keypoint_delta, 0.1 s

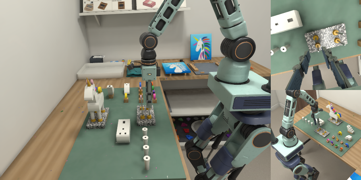R 45 418 776, -1 100 0, 0 0 100, 39. Base. Camera 547, -2 42 91, 100 4 0

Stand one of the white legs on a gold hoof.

R493491472502501499502501499
